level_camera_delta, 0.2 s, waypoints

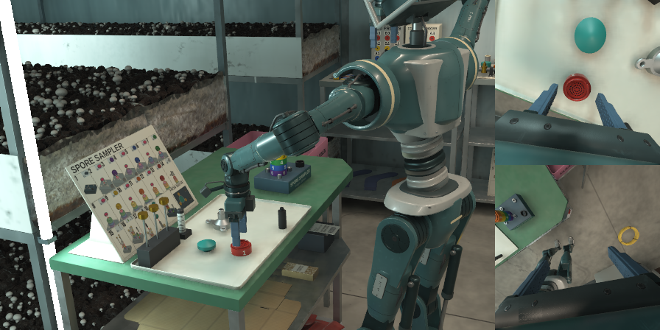R 454 337 2135, 0 100 0, 72 0 70, 110. L -62 738 1504, -1 100 0, 21 0 98, 72. Base. Camera 1653, -2 34 94, 100 6 0

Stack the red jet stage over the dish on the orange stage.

L501512499500499500497 B500500500
